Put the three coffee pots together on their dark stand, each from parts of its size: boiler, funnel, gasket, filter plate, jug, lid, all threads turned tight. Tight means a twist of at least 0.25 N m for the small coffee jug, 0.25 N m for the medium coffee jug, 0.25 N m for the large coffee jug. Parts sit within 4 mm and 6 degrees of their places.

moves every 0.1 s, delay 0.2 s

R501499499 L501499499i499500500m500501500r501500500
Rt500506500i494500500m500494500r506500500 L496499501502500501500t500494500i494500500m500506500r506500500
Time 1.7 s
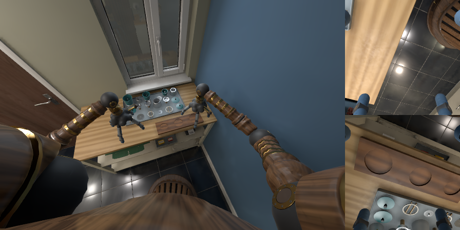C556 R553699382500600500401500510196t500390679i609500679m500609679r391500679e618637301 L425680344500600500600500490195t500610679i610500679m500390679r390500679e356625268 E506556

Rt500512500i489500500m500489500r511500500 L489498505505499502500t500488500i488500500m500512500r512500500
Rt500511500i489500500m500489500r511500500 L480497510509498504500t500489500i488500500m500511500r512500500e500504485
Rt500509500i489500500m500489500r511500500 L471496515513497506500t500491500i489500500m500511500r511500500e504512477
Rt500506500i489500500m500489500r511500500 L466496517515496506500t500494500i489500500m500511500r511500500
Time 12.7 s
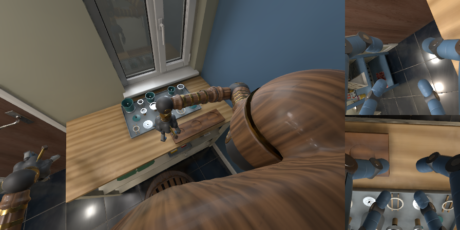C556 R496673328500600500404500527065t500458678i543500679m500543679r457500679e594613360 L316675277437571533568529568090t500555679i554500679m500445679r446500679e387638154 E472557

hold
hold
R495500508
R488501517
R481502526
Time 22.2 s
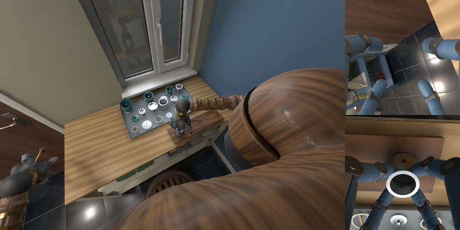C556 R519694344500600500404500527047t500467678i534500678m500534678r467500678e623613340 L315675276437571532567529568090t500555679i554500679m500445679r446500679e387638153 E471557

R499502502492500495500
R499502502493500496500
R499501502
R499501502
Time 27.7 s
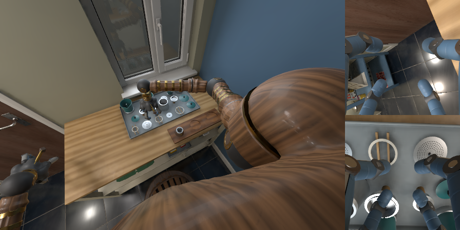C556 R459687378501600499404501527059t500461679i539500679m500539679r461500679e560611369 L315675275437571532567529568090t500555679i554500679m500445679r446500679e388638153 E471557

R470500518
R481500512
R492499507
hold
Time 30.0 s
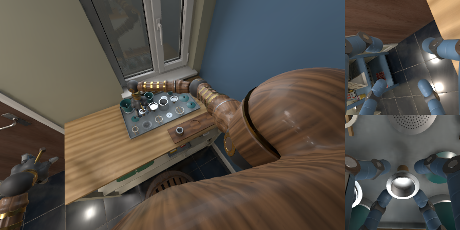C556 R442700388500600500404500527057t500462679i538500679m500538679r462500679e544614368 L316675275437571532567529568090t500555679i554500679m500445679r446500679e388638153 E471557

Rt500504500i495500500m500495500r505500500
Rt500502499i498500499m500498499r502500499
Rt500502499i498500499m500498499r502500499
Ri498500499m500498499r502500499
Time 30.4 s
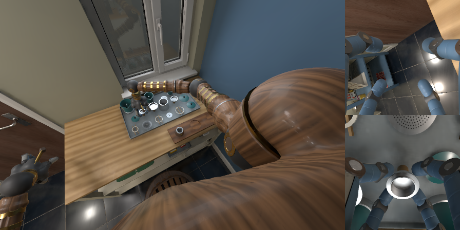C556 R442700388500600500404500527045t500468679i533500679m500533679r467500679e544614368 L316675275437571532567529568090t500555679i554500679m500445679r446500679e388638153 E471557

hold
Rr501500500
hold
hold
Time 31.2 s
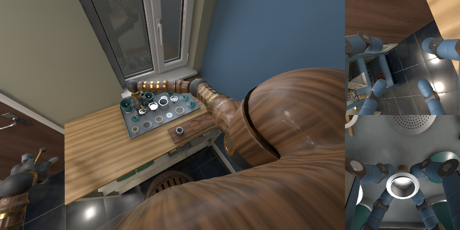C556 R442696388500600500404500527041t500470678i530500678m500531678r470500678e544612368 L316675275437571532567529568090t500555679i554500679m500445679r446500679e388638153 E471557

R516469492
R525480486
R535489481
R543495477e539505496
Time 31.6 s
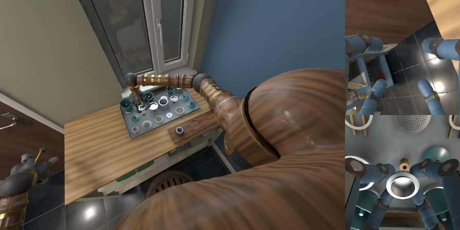C556 R447683385499600501404499527041t500470678i530500678m500531678r470500678e553608371 L316675275437571532567529568090t500555679i554500679m500445679r446500679e388638153 E471557

R547498475e542504494
R547499473e543505492
R547499473
R547498474
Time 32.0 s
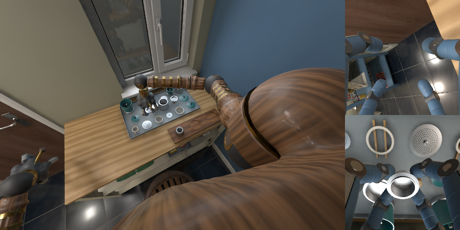C556 R462681377499600501404499527041t500470678i530500678m500531678r470500678e567610369 L316675275437571532567529568090t500555679i554500679m500445679r446500679e388638153 E471557

R547498474
R547499473e541501484
R547499473e541498483
R547499473e542497480
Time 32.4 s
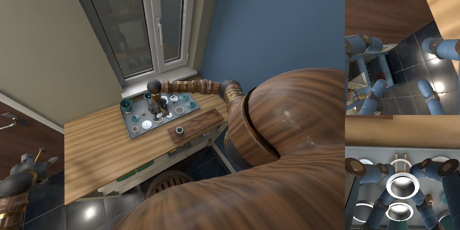C556 R485680364499600501404499527041t500470678i530500678m500531678r470500678e592612361 L315675275437571532567529568090t500555679i554500679m500445679r446500679e387638153 E471557

R547499473
R546499474
R541503477
R534508480
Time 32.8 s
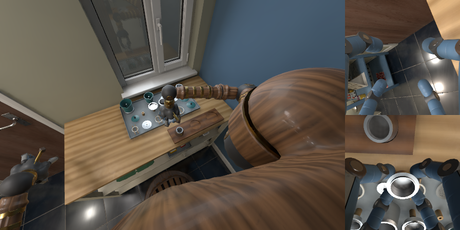C556 R502679353499600501404499527041t500470678i530500678m500531678r470500678e607612353 L315675275437570532567529568090t500555679i554500679m500445679r446500679e387638153 E471557

R524516486
R515522491
R508523496
R503520498
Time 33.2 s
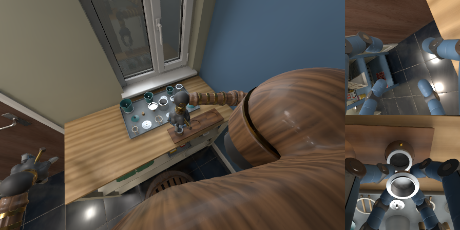C556 R517683345499600501404499527041t500470678i530500678m500530678r470500678e621611342 L315675276437570532567529568090t500555679i554500679m500445679r446500679e387638153 E471557

R501511499
hold
hold
hold
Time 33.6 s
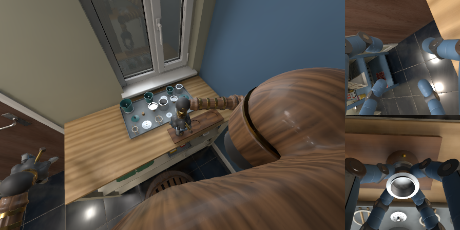C556 R519691344500600500404500527041t500470678i530500678m500530678r470500678e623614339 L315675276437571532567529568090t500555679i554500679m500445679r446500679e387638153 E471557

R501502498
R501505498
R501505499
R500504499
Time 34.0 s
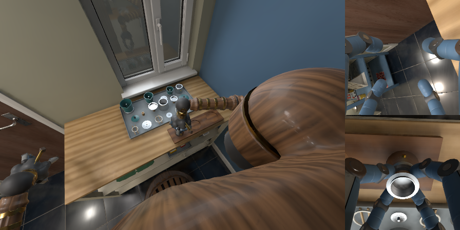C556 R519692344500600500404500527041t500470678i530500678m500530678r470500678e623614339 L315675276437571532567529568090t500555679i554500679m500445679r446500679e387638153 E471557

R500503499
hold
hold
R501501499t500499500i501500500m500501500r499500500
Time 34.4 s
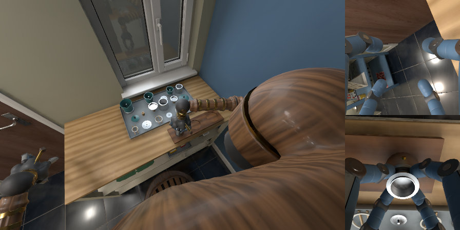C556 R519694344500600500404500527041t500470678i530500678m500530678r470500678e623614339 L315675276437571532567529568090t500555679i554500679m500445679r446500679e387638153 E471557

R501503499t500495501i505500501m500505501r495500501
R501504499t500491501i509500501m500509501r491500501
R501505499t500491501i510500501m500510502r489500502
R500505499t500494500m500509501r490500501
Rm500504500r495500500
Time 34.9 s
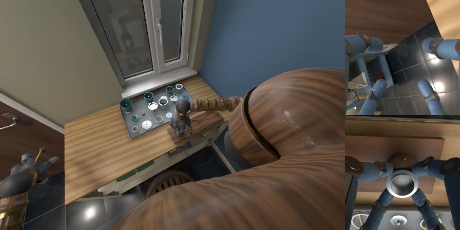C556 R519695344500600500404500527056t500462679i537500679m500537679r463500679e623615339 L315675276437571532567529568090t500555679i554500679m500445679r446500679e387638153 E471557

R501501499r499500500
hold
Rm500499500
hold
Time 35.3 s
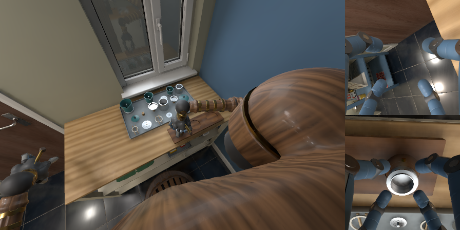C556 R519696344500600500404500527062t500460679i541500679m500541679r458500679e623615338 L315675276437571532567529568090t500555679i554500679m500445679r446500679e387638153 E471557

R501497500r501500500
R500489500
R499480499
R494475500
R488476500
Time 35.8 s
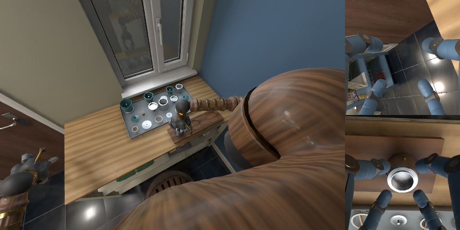C556 R519693344500600500404500527061t500460679i541500679m500540679r459500679e623615339 L315675276437570532567529568090t500555679i554500679m500445679r446500679e387638153 E471557

R478485501
R469494502
R460501503
R454506504
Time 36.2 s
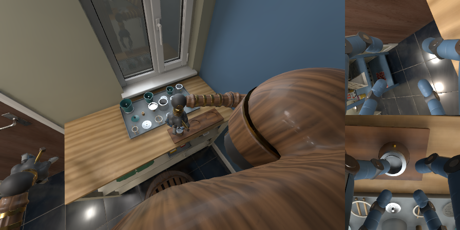C556 R509684345500600500404500527061t500460679i541500679m500540679r460500679e613615347 L315675276437570532567529568090t500555679i554500679m500445679r446500679e387638153 E471557

R452508503
R452508503e450510519
R452508503
R452508503
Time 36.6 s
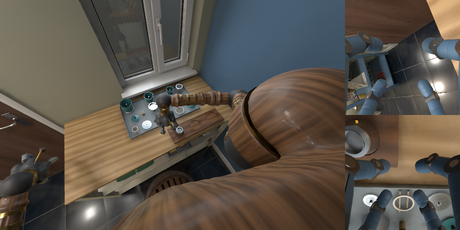C556 R491687346500600500404500527061t500460679i541500679m500540679r460500679e597620354 L315675276437571532567529568090t500555679i554500679m500445679r446500679e387638153 E471557

R453508503
R453508504
R452508504
R452508504e452500506
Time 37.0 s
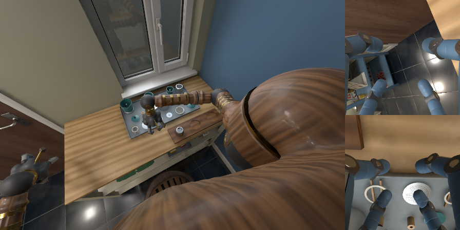C556 R467691348501600500404501527061t500460679i541500679m500540679r460500679e570625360 L315675275437571532567529568090t500555679i554500679m500445679r446500679e388638153 E471557

R453507505e453497505
R453507505e454497501
R455507504e456497499
R459506504
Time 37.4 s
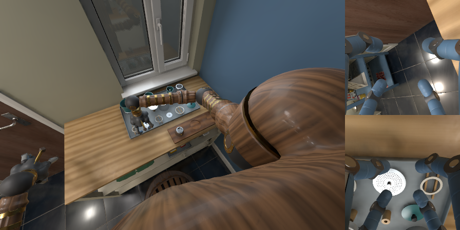C556 R445695350501600499404501527061t500460679i541500679m500540679r460500679e548624362 L316675275437571532567529568090t500555679i554500679m500445679r446500679e388638153 E471557

R469504504
R480503503
R492501502
hold
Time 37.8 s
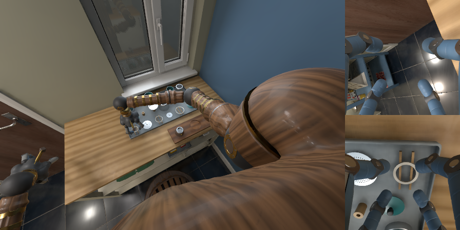C556 R431698351501600500404501527061t500460679i541500679m500540679r460500679e536623361 L316675275437571532567529568090t500555679i554500679m500445679r446500679e388638153 E471557

hold
hold
hold
hold
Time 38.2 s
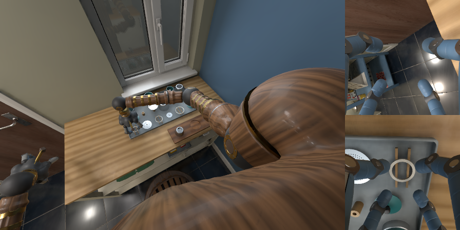C556 R430698351500600500404500527061t500460679i541500679m500540679r460500679e534623361 L316675275437571532567529568090t500555679i554500679m500445679r446500679e388638153 E471557

R501506500
R501513501
R501517500
R501516500
R502514500
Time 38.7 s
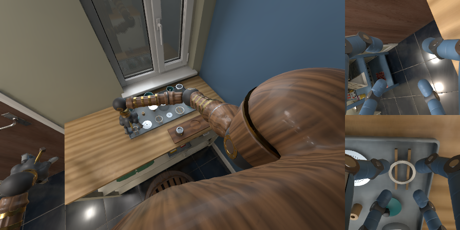C556 R430702352500600500404500527061t500460679i541500679m500540679r460500679e534625359 L316675275437571532567529568090t500555679i554500679m500445679r446500679e388638153 E471557

R502511500e498502499
R501506499
R501501500
hold
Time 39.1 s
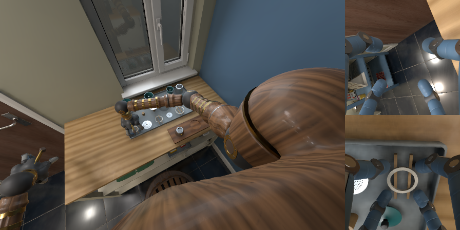C556 R430707352500600500404500527061t500460679i541500679m500540679r460500679e534627358 L316675275437571532567529568090t500555679i554500679m500445679r446500679e388638153 E471557

Ri499500500
Rt500503500i497500500m500497500r503500500
Rt500505500i495500500m500495500r505500500
Rt500505500i495500500r505500500
Rt500501499i498500499m500498499r502500499
Rt500501499i498500499m500498499r502500499
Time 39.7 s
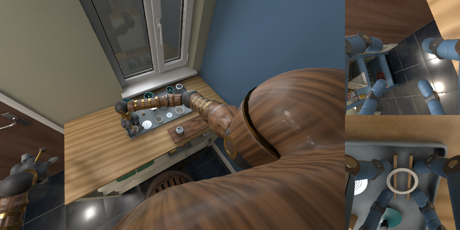C556 R430708352500600500404500527057t500462679i538500679m500538679r462500679e534626359 L316675276437571532567529568090t500555679i554500679m500445679r446500679e388638153 E471557

Rt500501500
hold
hold
Ri499500500r501500500
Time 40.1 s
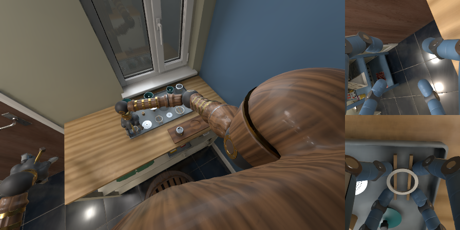C556 R430708352500600500404500527051t500465679i536500678m500535678r465500678e534626359 L316675276437571532567529568090t500555679i554500679m500445679r446500679e388638153 E471557

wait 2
R502489499
R503477499
R509467499
R516462498e512487510
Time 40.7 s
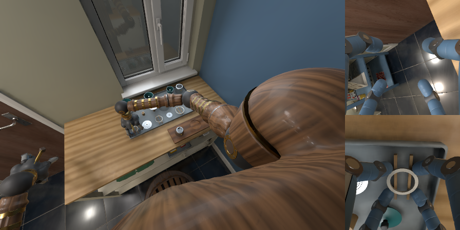C556 R430706351500600500404500527051t500465679i535500678m500535678r465500678e534626359 L316675275437571532567529568090t500555679i554500679m500445679r446500679e388638153 E471557

R527465498e521488510
R536473497e530494507
R545483496e538500503
R550489496e543502500
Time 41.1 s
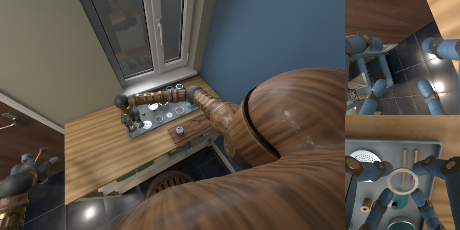C556 R437691351499600501404499527051t500465679i535500678m500535678r465500678e541622363 L316675275437571532567529568090t500555679i554500679m500445679r446500679e388638153 E471557

R552493495e545502498
R552494495e546501496
R552495496e546499493
R552495496e547497491
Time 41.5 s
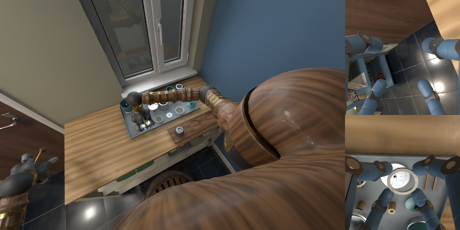C556 R457685349499600501404498527051t500465679i535500678m500535678r465500678e561622363 L316675275437570532567529568090t500555679i554500679m500445679r446500679e388638153 E471557

R552494495e547496490
R552494495e548494488
R552495496
R552495496
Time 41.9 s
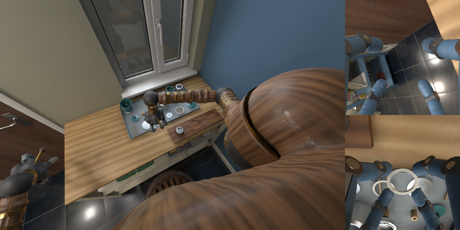C556 R479683347499600501404499527051t500465679i535500678m500535678r465500678e583622359 L315675275437571532567529568090t500555679i554500679m500445679r446500679e388638153 E471557

R552494495
R550495495
R544500496
R536506497
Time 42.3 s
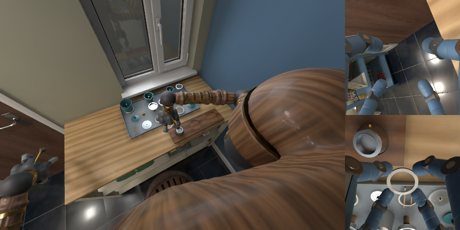C556 R504680345499600501404499527051t500465679i535500678m500535678r465500678e611616347 L315675276437571532567529568090t500555679i554500679m500445679r446500679e387638153 E471557

R525514498
R516521499
R508523499
R503519499
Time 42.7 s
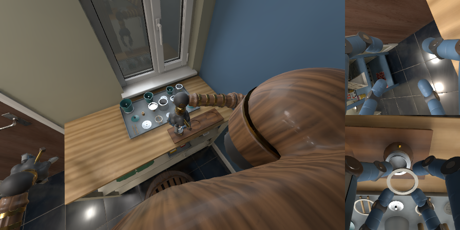C556 R517683345499600501404499527051t500465679i535500678m500535678r465500678e621614341 L315675276437570532567529568090t500555679i554500679m500445679r446500679e387638153 E471557

R501510499
hold
hold
R499501500495500497500
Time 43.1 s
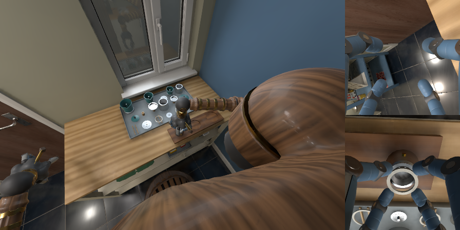C556 R519691344500600500404500527051t500465679i535500678m500535678r465500678e623616337 L315675276437571532567529568090t500555679i554500679m500445679r446500679e387638153 E471557

R498504502491500495500
R498505502492500495500
R500505500496500497500
R502503497
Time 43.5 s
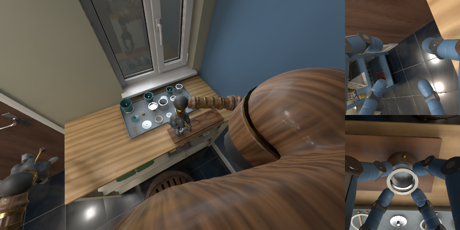C556 R518693345504600492404507527051t500465679i535500678m500535678r465500678e618617342 L315675276437571532567529568090t500555679i554500679m500445679r446500679e387638153 E471557

R503501495
R502500496503500502500
R501501498506500504500
R501502499507500504500
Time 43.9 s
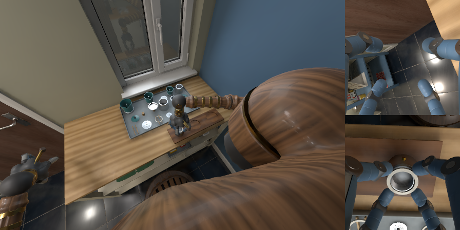C556 R519694344506599490404508527051t500465679i535500678m500535678r465500678e619617341 L315675276437570532567529568090t500555679i554500679m500445679r446500679e387638153 E471557

R501502499507500504500
hold
hold
hold
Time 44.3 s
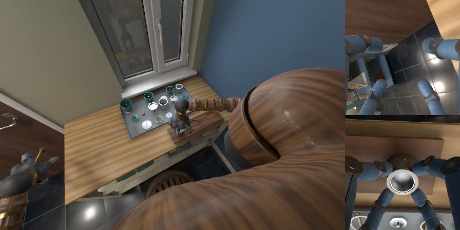C556 R519695344501600499404501527051t500465679i535500678m500535678r465500678e622617338 L315675276437571532567529568090t500555679i554500679m500445679r446500679e387638153 E471557

R500501500
Rt500499500i501500500m500501500r499500500
R501499499t500496500i503500501m500503501r497500501
R501498499t500495500i505500501m500505501r495500501
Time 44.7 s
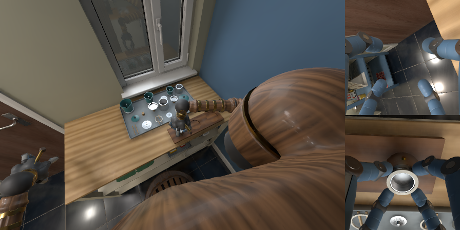C556 R519695344500600500404500527051t500465679i535500678m500535678r465500678e622617337 L315675276437571532567529568090t500555679i554500679m500445679r446500679e387638153 E471557

R501495499r495500500
R501493499t500498500i503500500
R501492499
R501492499
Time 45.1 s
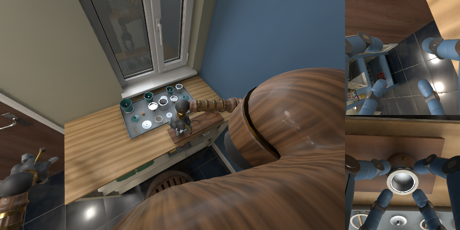C556 R519693344500600500404500527060t500460679i540500679m500540679r460500679e622617337 L315675276437571532567529568090t500555679i554500679m500445679r446500679e387638153 E471557

R500495500
R500498500
hold
hold
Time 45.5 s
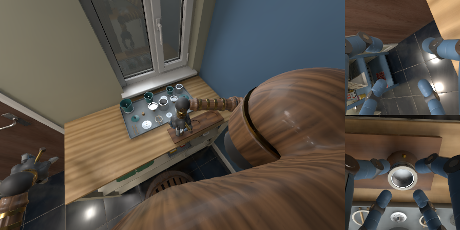C556 R519691344500600500404500527061t500459679i540500679m500540679r459500679e622616338 L315675276437570532567529568090t500555679i554500679m500445679r446500679e387638153 E471557

R502504499
R502509499
R501507499
hold
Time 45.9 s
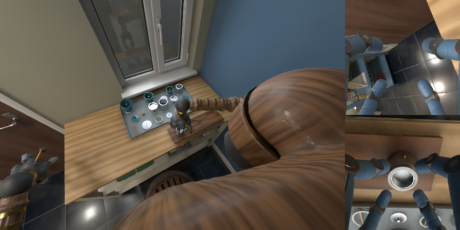C556 R519693344500600500404500527061t500459679i540500679m500540679r459500679e622617337 L315675276437571532567529568090t500555679i554500679m500445679r446500679e387638153 E471557

hold
Rt500503500i497500500m500497500r502500500
Rt500505500i495500500m500494500r508500500
Rt500505500i495500500r506500500
Rt500505500i495500500m500494500r505500500
Rt500502500i498500500m500498500
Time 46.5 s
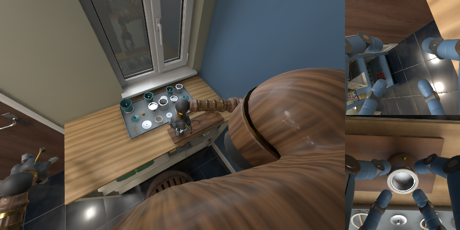C556 R519694344500600500404500527056t500462679i538500679m500538679r461500679e622617337 L315675276437571532567529568090t500555679i554500679m500445679r446500679e387638153 E471557

Rt500503499i495500498m500495498r505500498
Rt500506497i491500496m500490495r509500496
hold
hold
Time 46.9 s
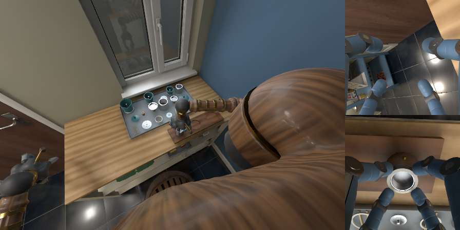C556 R519694344500600500404500527048t500466679i534500678m500533679r466500678e622617337 L315675276437571532567529568090t500555679i554500679m500445679r446500679e387638153 E471557

Ri493500497m500493497
Rr507501498
hold
hold
R501501499
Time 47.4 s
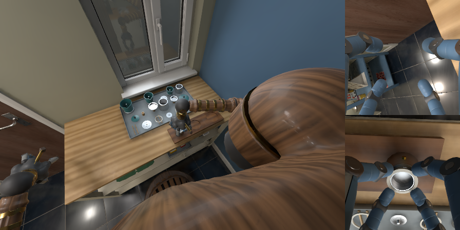C556 R519694344500600500404500527047t500466678i533500678m500533678r467500678e622617337 L315675276437571532567529568090t500555679i554500679m500445679r446500679e387638153 E471557

R501502499
R501502500
R501503500
hold
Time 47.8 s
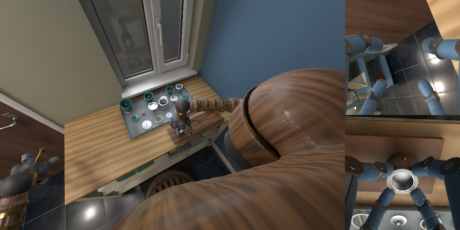C556 R519694344500600500404500527047t500466678i533500678m500533678r467500678e622617337 L315675276437571532567529568090t500555679i554500679m500445679r446500679e387638153 E471557

hold
Rt500503499i495500498m500494498r506500498
Rt500501499i498500499m500498499r502500499
Rt500499500i501500500m500501500r499500500
Rt500499500i501500500m500501500
Rt500498500i502500500m500502500r498500500
Rt500497500i502500500m500502500r497500500
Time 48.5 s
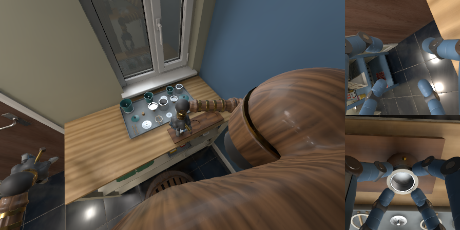C556 R519694344500600500404500527050t500465678i535500678m500534678r466500678e622617337 L315675276437571532567529568090t500555679i554500679m500445679r446500679e387638153 E471557

Rt500496500i504500500m500504500r495500500
Ri503500500m500504500r497500500
Rr497500500
Rt500499500i502500500
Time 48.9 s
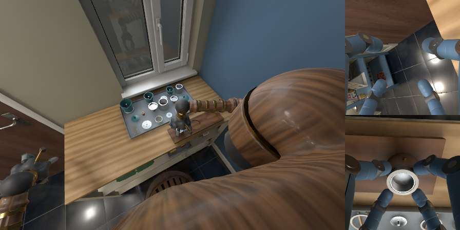C556 R519695344500600500404500527058t500461678i539500678m500539678r461500678e622617337 L315675276437571532567529568090t500555679i554500679m500445679r446500679e387638153 E471557

Rt500499500m500501500
R500499499i501500501m500501501
R500498499i501500501r499500501
R501495499
R501493499
R501492499
